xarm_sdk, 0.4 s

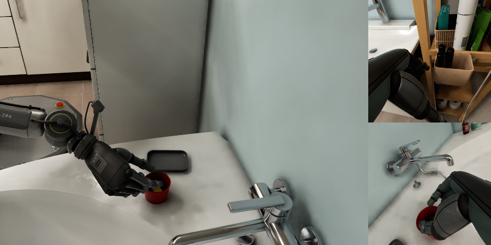R 523 -738 76, 81 14 -57, 18 -98 1, 22, tips 18 28 148, 18 84 150, 8 51 87, -12 48 79, -26 47 71. L 552 759 340, 42 22 -88, 46 -89 0, 114, tips 18 13 147, 25 -124 148, 5 -124 149, -15 -125 145, -33 -123 122. Camera 444 -1317 670, 20 78 -59, 98 -21 5
right.set_servo_cartesian([523.2, -738.1, 75.7, 179.4, -55.1, 10.7])
right.set_gripper_position(164)
right.move_thumb(17.5, 28.0, 148.1)
right.move_index(17.7, 84.3, 149.5)
right.move_middle(7.7, 51.4, 87.3)
right.move_ring(-11.6, 47.9, 78.6)
right.move_little(-25.5, 46.7, 71.1)
left.set_servo_cartesian([552.0, 759.1, 339.9, -179.9, -28.3, 27.6])
left.set_gripper_position(850)
left.move_thumb(17.9, 12.6, 147.0)
left.move_index(25.1, -124.1, 148.4)
left.move_middle(4.7, -124.5, 149.1)
left.move_ring(-14.9, -125.2, 144.7)
left.move_little(-33.4, -123.0, 122.4)

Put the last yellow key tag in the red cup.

right.set_servo_cartesian([504.6, -719.7, 135.8, 173.8, -53.6, 19.5])
right.set_gripper_position(301)
right.move_thumb(17.4, 14.1, 148.1)
right.move_index(17.9, 97.8, 149.6)
right.move_middle(7.7, 51.6, 87.5)
right.move_ring(-11.5, 48.0, 79.1)
right.move_little(-25.3, 46.7, 71.1)
left.set_servo_cartesian([551.7, 759.1, 339.9, -180.0, -28.4, 27.7])
